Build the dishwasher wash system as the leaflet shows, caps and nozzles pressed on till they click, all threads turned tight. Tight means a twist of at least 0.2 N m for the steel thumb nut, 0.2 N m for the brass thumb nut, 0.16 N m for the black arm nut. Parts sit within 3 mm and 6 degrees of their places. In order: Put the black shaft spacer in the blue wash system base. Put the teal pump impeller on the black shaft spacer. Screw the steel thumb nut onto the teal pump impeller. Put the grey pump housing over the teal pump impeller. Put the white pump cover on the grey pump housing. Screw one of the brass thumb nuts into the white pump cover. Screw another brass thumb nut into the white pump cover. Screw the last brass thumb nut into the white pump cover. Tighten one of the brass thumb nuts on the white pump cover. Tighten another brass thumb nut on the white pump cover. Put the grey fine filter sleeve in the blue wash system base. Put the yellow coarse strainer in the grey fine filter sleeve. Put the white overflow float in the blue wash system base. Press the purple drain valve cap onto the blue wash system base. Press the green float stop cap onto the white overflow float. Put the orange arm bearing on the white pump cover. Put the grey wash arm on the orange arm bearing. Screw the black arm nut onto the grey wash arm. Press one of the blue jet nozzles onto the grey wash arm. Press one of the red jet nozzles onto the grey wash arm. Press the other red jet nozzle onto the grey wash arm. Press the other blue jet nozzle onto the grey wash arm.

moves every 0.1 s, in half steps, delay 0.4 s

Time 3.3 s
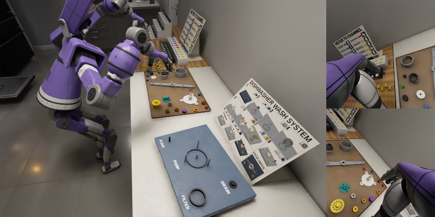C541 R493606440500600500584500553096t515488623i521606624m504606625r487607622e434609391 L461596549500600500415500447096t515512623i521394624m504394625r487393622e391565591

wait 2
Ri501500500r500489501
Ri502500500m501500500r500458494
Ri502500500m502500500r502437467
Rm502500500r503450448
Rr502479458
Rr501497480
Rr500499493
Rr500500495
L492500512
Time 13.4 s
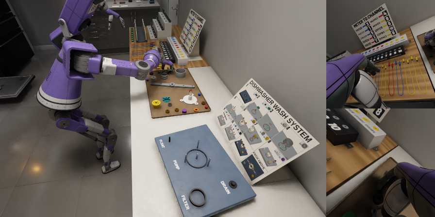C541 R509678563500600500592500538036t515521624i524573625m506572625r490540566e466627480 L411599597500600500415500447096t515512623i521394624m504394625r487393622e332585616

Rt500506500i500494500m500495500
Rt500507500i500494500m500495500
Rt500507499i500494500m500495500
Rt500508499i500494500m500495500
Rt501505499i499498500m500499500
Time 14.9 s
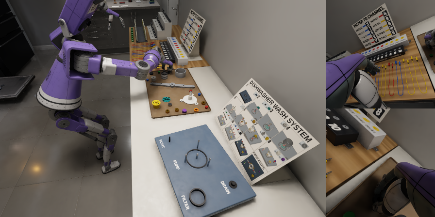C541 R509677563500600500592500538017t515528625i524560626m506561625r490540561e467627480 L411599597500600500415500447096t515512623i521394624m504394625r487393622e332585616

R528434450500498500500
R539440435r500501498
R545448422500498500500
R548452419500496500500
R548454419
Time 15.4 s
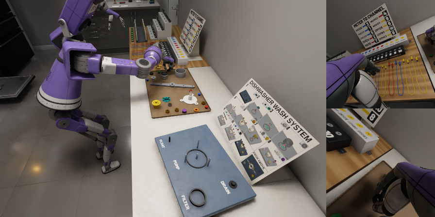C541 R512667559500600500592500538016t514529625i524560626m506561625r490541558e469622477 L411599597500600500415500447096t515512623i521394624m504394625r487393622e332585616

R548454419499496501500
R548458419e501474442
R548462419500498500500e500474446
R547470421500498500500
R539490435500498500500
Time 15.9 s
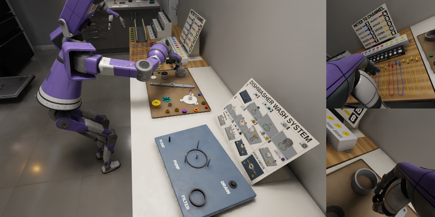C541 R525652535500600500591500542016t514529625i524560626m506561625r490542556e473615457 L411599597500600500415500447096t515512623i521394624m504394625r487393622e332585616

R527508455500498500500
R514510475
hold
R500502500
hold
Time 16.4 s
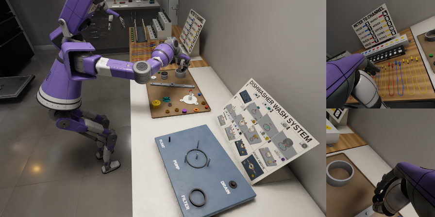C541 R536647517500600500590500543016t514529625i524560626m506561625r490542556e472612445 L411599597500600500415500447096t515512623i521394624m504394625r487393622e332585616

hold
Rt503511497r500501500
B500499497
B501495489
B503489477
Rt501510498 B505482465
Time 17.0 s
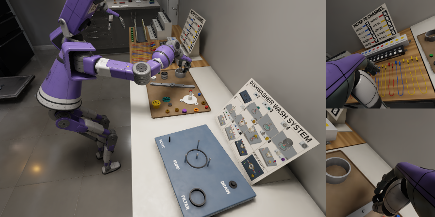C541 R536648516500600500590500543016t514529625i524560626m506561625r490542556e472612444 L411599597500600500415500447096t515512623i521394624m504394625r487393622e332585616

Rt500508498i499495498m500496498r500500501 B506477454
B506473445
Rr500499502 B507469438
Rt501509498i499496499 B507466431
B508464428
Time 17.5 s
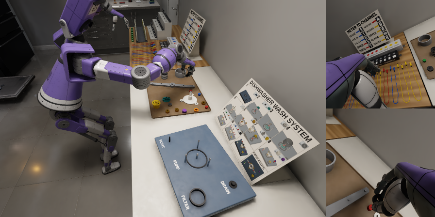C541 R543648493500600500594500534017t515528625i524560626m506561625r490543556e472612428 L427599586500600500411500455096t515512623i521394624m504394625r487393622e349585613

B508463424
B507464426
B507465429
B507467433
Rt501510498 B507470439
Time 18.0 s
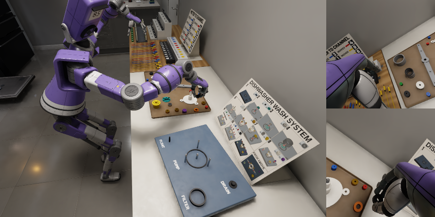C541 R550648430500600500600500509017t515528625i524560626m506561625r490542558e464612386 L462599550500600500402500480096t515512623i521394624m504394625r487393622e393585596

Ri499495499 B506475448
B505479457
Rm500495498 B504485468
Rr500500499 B502490479
hold
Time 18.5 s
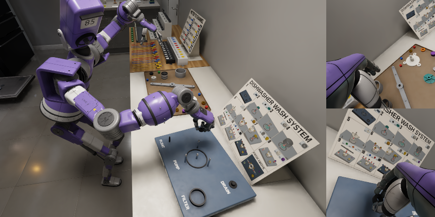C541 R542648376500600500599500487017t515528625i524560626m506561625r490542558e450612355 L483599512500600500400500502096t515512623i521394624m504394625r487393622e423585575

Rt501510498
hold
hold
Rt502511497i498494498r500501499
hold
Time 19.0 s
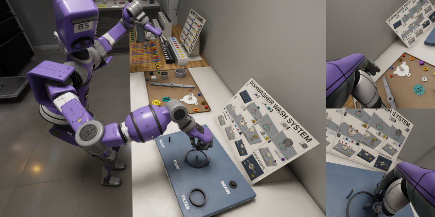C541 R536648357500600500598500478017t515528625i524560626m506561625r490542557e441612341 L488599497500600500401500510096t515512623i521394624m504394625r487393622e437585562

hold
hold
R503526497
R505550494
R505554494
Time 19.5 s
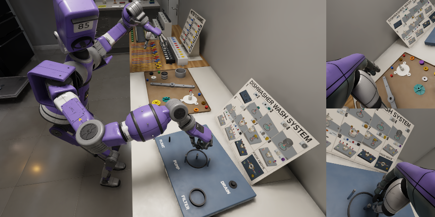C541 R536648357500600500598500478017t515528625i524560626m506561625r490543556e441612341 L488599498500600500401500510096t515512623i521394624m504394625r487393622e437585562

R503540497
R500524500
R499516501
R500510500
R500510500
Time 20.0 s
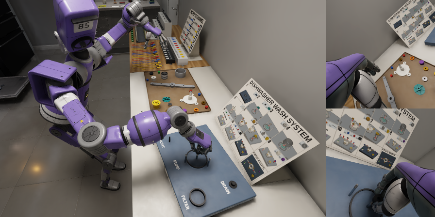C541 R537656356500600500598500478017t515528625i524560626m506561625r490543556e441615341 L488599498500600500401500510096t515512623i521394624m504394625r487393622e437585562

hold
hold
Rt500511498i499494498
hold
R500502500
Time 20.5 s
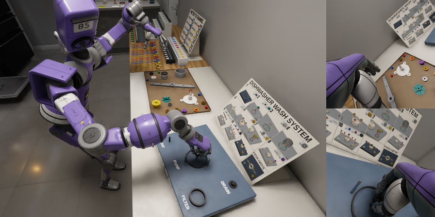C541 R537660356500600500598500478017t515528625i524560626m506561625r490543556e440617342 L488599498500600500401500510096t515512623i521394624m504394625r487393622e437585562

R500510500
R500520500
R500524500
R500522500t503511497
R500524500
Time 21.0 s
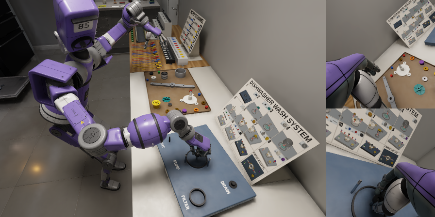C541 R537661356500600500598500478017t514528625i524559626m506561625r490543556e440618342 L488599498500600500401500510096t515512623i521394624m504394625r487393622e437585562

R500524500
R500516500
R500508500
R500504500
hold
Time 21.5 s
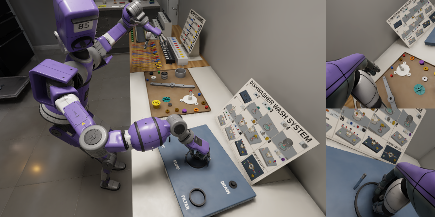C541 R537668356500600500598500478017t515528625i524560626m506561625r490543556e440621342 L488599498500600500401500510096t515512623i521394624m504394625r487393622e437585562

hold
Rt501506499i500497499m500497499
Rt500501500i500499500m500499500
Rt500499500i500501500m500501500
Rt500498500i499502500m500502500
Rt500498500i499503500m500502500
Rt500497500i500503500m500503500
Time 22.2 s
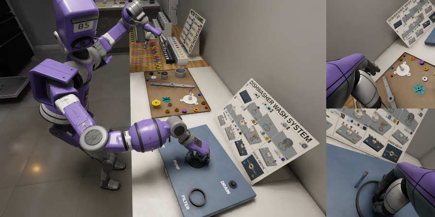C541 R537668356500600500598500478017t515528625i524560626m507561625r490543556e440621342 L488599498500600500401500510096t515512623i521394624m504394625r487393622e437585562

Rt500491500i500511500m500508500r500499504
Rt501489499i500513499m500509500r500498506
Rt501490499i500512499r500498507
R500502500i500507499r500499505
Rt500499500i500502500m500502500r500499504
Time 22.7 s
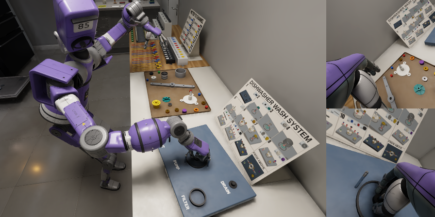C541 R537668356500600500598500478022t515527625i523563626m507564625r490543556e440621342 L488599498500600500401500510096t515512623i521394624m504394625r487393622e437585562

Rt500503500i500501500m500501500
Rt500512499i500496500m500497499r500500501
Rt501522496i499491499m499492497r500500497
Rt502529493i499486498m499488496
Rt499494502i500500501m500504502r500500501
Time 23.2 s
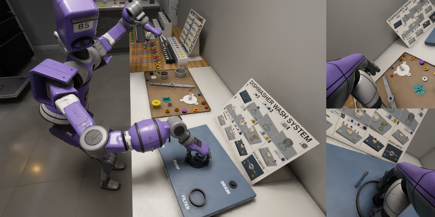C541 R537669356500600500598500478044t515515624i524577625m507572625r490540565e440621342 L488599498500600500401500510096t515512623i521394624m504394625r487393622e437585562

Rt499489502
R504498498t499487502m501510503
R500492500i501503500m500503500
R499478501t500498500
R500462500t500502500
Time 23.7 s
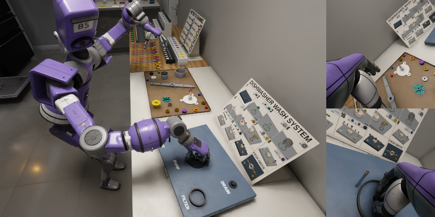C541 R536669356500600500598500478020t516530623i523567624m506565623r490540564e440621342 L488599498500600500401500510096t515512623i521394624m504394625r487393622e437585562

R500452500e504474496
R500446500i500499500
R500448500
R500460500
hold
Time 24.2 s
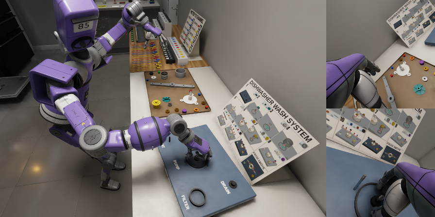C541 R537664356500600500598500478039t515519624i524573625m506573625r490540566e440619342 L488599498500600500401500510096t515512623i521394624m504394625r487393622e437585562

hold
hold
Rt500499500i500502501m500499500
Rt500492501i498510502m499492496
Rt500481501i496521501m499479480
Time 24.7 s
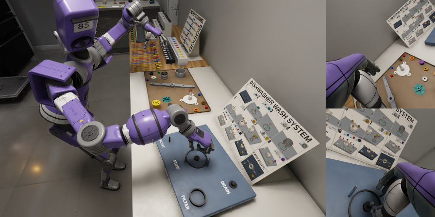C541 R537654356500600500598500478037t515520625i524572625m506573625r490540566e441614341 L488599498500600500401500510096t515512623i521394624m504394625r487393622e437585562

Rt500475500i495527499m500473461
Rt500476498i494522497m501482457
Rt500485497i495512497
Rm501499489
Rm500500497
hold
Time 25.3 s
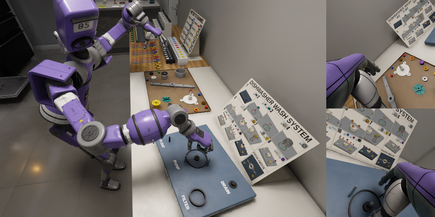C541 R537654356500600500598500478059t515498626i520598626m505546594r490540566e441614341 L488599498500600500401500510096t515512623i521394624m504394625r487393622e437585562

R498494511500496500500t500509501i499495501m500500499
R492486530500490500500t500515502i499489502
R486480555500484500500t500515501i500489501
R479478578500476500500t500512500i500488500
R476484593500470500500t500510500i500489500
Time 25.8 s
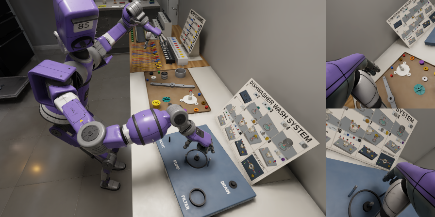C541 R537654356500600500598500478072t515488623i515606624m506544575r490540566e441614341 L488599498500600500401500510096t515512623i521394624m504394625r487393622e437585562

R473496599501468501500t500512500i500488500e507500507
R473506602501468501500t500512500i500488500e512502511
R473510605500468500500t500510500i500488500e515508516
R471512605500468500500t500509500i500489500e520512520
R472510604501468501500t500501499i500496499e521510524
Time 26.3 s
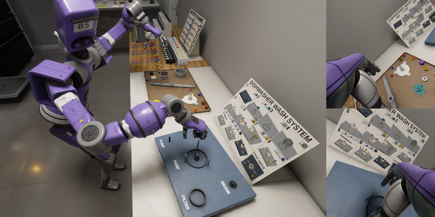C541 R532649375501600500600499499040t515509625i515586625m506544574r490540566e441614342 L488599498500600500401500510096t515512623i521394624m504394625r487393622e437585562

R473510599501468501500t501511497i502487497m500500498r500500498e524508527
R473510605500468500500t500502500i500498500m499500500r500500501
R472512604500468500500t501508499i501493499m500500499r500500499
R473510602501468501500t500497501i499504501m500500501r500500501
R473510602501468501500i499503501
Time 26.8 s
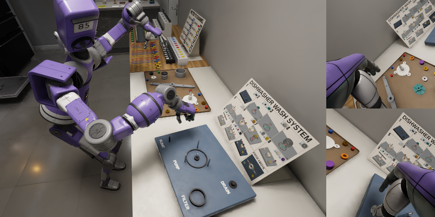C541 R525651400500600500597500525020t515522625i515571625m506544574r490540566e445616346 L488599498500600500401500510096t515512623i521394624m504394625r487393622e437585562

R473510602500468500500
R472510604500468500500e531504552
R472510604500468500500e529502555
R473510602500468500500e527506559
R473512599501468501500e525508562
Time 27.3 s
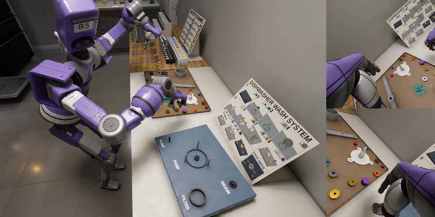C541 R517654431500600500583500556016t515525624i515569625m506543574r490540566e455620359 L488599498500600500401500510096t515512623i521394624m504394625r487393622e437585562

R473512599503468500500e524508567
R474512598501470499500e519506568
R477518586500474500500
R483522568500480500500
R488518540500486500500
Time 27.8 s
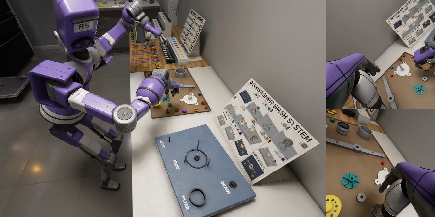C541 R510657456500600499565501576017t515524624i515569626m506543574r490540566e461621372 L488599498500600500401500510096t515512623i521394624m504394625r487393622e437585562

R495508514
hold
hold
hold
R500530500501492499500
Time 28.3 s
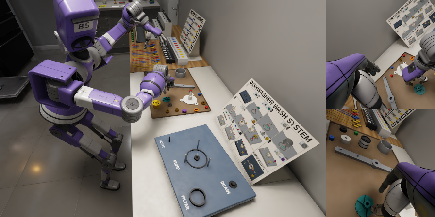C541 R505662476500600499547501589017t515524624i515569626m506543574r490540566e465623388 L488599498500600500401500510096t515512623i521394624m504394625r487393622e437585562

R500558500501486499500
R500562497500486500500
R499552499500490500500
R500540500500494500500
R500526500
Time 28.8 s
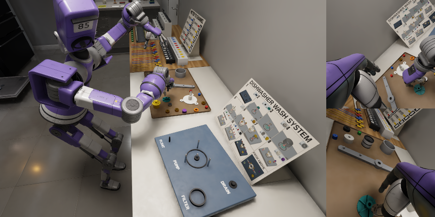C541 R505668476500600500542500591017t515524624i515569626m506543574r490540566e463627388 L488599498500600500401500510096t515512623i521394624m504394625r487393622e437585562

hold
R500504500
hold
hold
Rt500505500i500495500
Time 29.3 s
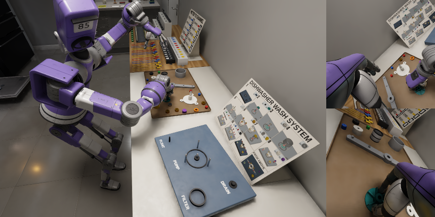C541 R505677476501600500537500593017t515524624i515569625m506543574r490540566e462631388 L488599498500600500401500510096t515512623i521394624m504394625r487393622e437585562

hold
Ri500495500
Rt500499500i501494500
Ri501494500
Ri501494500
Ri501494500
Ri501494500
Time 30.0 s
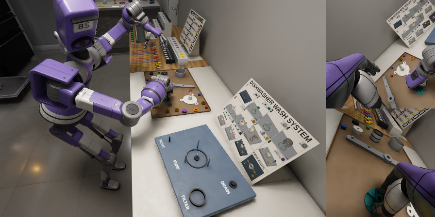C541 R505677477501600500537499593011t515528624i515565626m506543574r490540566e462631388 L488599498500600500401500510096t515512623i521394624m504394625r487393622e437585562

Rt500503500i500496499
Rt501510498i501492497m500500498r500500498
Rt501517495i502487494m500500497r500500497
Rt502519495i503485494m500500497r500500497
Rt502519495i503484494m500500497r500500497
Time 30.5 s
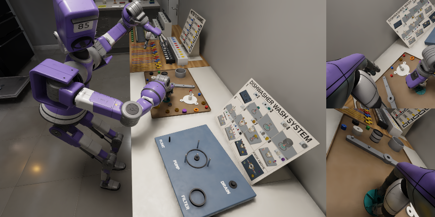C541 R505677477501600500537499593010t515525624i516557626m506543574r490540566e462631388 L488599498500600500401500510096t515512623i521394624m504394625r487393622e437585562

Rm500500497r500500497
R499500499m500500497r500500497
R499496499m500500497r500501497
R502484491500502500500
R506466481500506500500t502517495i501483493m500500497r500501497e505478480
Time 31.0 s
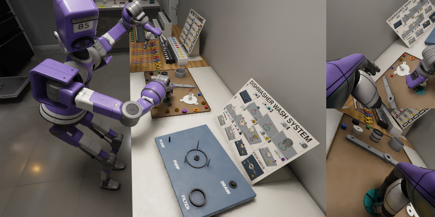C541 R505677476501600500537500593007t515528624i518556625m506544570r490540562e462631388 L488599498500600500401500510096t515512623i521394624m504394625r487393622e437585562

R510460458500514500500
R519462428499522501500m500500497r500501498
R526468405500530503500
R528474399501532501500
R527478398500532500500m500501499r500501499
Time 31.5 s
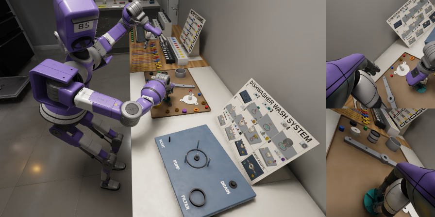C541 R506671472501600500542500591006t515529624i518557626m506544565r490542557e462628384 L488599498500600500401500510096t515512623i521394624m504394625r487393622e437585562

R527478398500532500500e475482432
R528476396500534500500e474478436
R528476396500534500500
R527476395499532501500
R527478395499532501500
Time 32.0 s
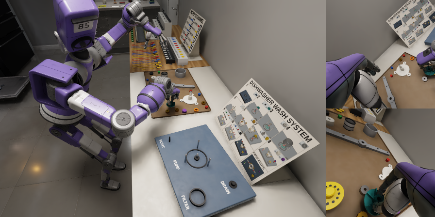C541 R513664445500600500566500575007t515529624i518557626m506545563r490543555e456624365 L488599498500600500401500510096t515512623i521394624m504394625r487393622e437585562

R528476396500534500500
R527478398499532499500
R528478396497532500500e474478463
R528478396499534501500e477476469
R527476398500534500500t503517495
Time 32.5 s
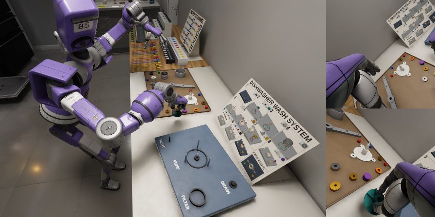C541 R520657417500600501586500551007t515529624i518557626m506545563r490543555e448620351 L488599498500600500401500510096t515512623i521394624m504394625r487393622e437585562

R528476396500532500500
R528478396500532500500
R528478396499532499500
R527480398499532499500
R525484399500532500500e494484492
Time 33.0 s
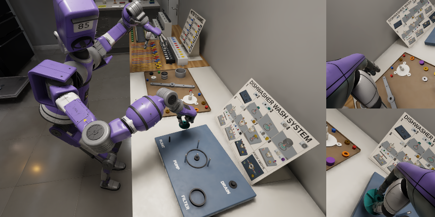C541 R528651389500600501598500522007t516529624i518557626m506545563r490543555e442615343 L488599498500600500401500510096t515512623i521394624m504394625r487393622e437585562

R522496412500530500500e498486496
R519510431497524500500
R512514460497514500500
R505508483
hold
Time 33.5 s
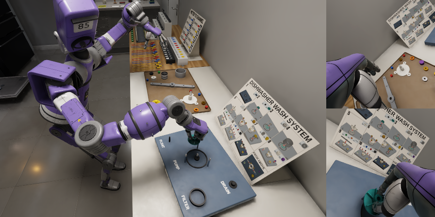C541 R535647362500600501600500492007t516529624i518557626m506545563r490543555e440612340 L488599498500600500401500510096t515512623i521394624m504394625r487393622e437585562

hold
hold
R500502500
hold
R501502501
hold
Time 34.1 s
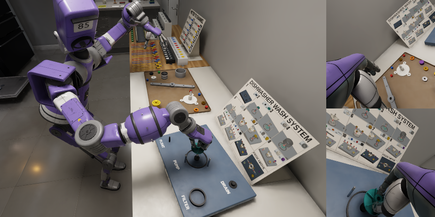C541 R536649356500600500599500486007t516529624i518557626m506545563r490543555e440612340 L488599498500600500401500510096t515512623i521394624m504394625r487393622e437585562

hold
hold
R504520498
R507538495
R505540497
R503530500
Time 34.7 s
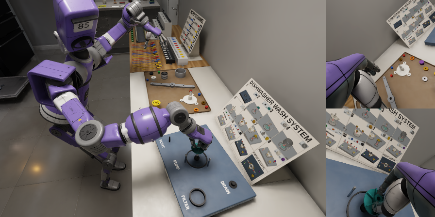C541 R536649356500600500599500486007t516529624i518557626m506545563r490543555e440612341 L488599498500600500401500510096t515512623i521394624m504394625r487393622e437585562

R500522500
R499514501
R500510500
R500508500
R500506500
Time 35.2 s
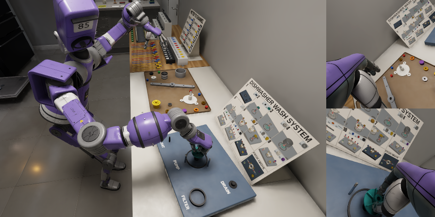C541 R537656356500600500599500486007t516529624i518557626m506545563r490543555e441615341 L488599498500600500401500510096t515512623i521394624m504394625r487393622e437585562

hold
hold
hold
hold
hold
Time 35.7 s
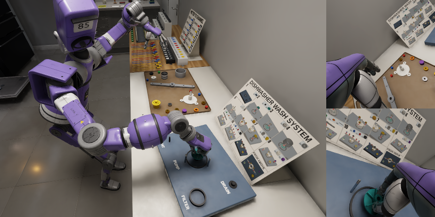C541 R537659356500600500599500486007t516529624i518557626m506545563r490543555e440617341 L488599498500600500401500510096t515512623i521394624m504394625r487393622e437585562

R500498500
hold
R500498500
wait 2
R500510500
R500520500
R500526500
R500526500
R500518500t503517495i501484494
R500510500
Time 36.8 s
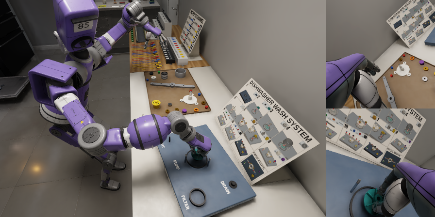C541 R537661356500600500599500486007t516529624i518557626m506545563r490543555e440618342 L488599498500600500401500510096t515512623i521394624m504394625r487393622e437585562

hold
hold
hold
Rt500509498i501492497
Rt499500500i500499500
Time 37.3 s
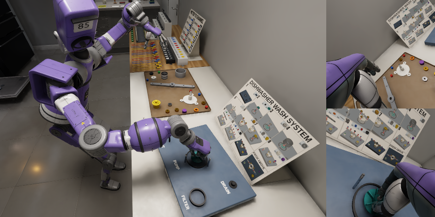C541 R537665356500600500599500486007t518529624i516557626m506545563r490543555e440619342 L488599498500600500401500510096t515512623i521394624m504394625r487393622e437585562

Rt500499500i500501500
Rt500498500i500501500
Ri500502500
Rt500498500i499503500
Rt499493500i499512499m500499504r500498504
Rt498492500i499510499r500497506
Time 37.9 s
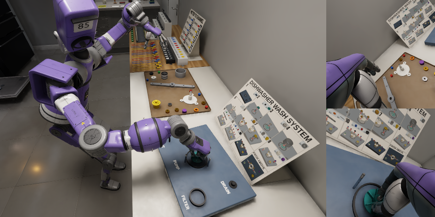C541 R537665356500600500599500486009t518527624i516558626m506545563r490543555e440619342 L488599498500600500401500510096t515512623i521394624m504394625r487393622e437585562

Rt498496500m500499508r500497507
Rt498501500r500499506
Rt499504500m500501504r500500504
R500498500i500499500m500500502r500501503
R500490500t500503500m500500502
